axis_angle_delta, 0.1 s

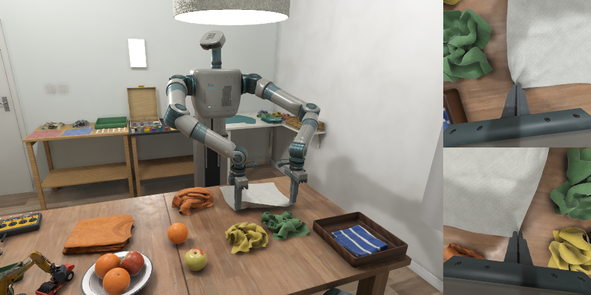R 658 -63 38, 0 0 -100, 100 2 0, 2. L 681 220 42, 0 0 -100, -100 -1 0, 2. Base. Camera 1727 -461 712, -91 27 -32, 28 96 0

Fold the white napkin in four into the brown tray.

right position: 1.0 0.0 -0.5; rotation: 0.03 -0.99 -0.16 0.3; gripper: 0.0
left position: 0.9 0.0 -0.8; rotation: 0.27 -0.96 -0.09 0.2; gripper: 0.0
base: 0.0 0.0 0.0
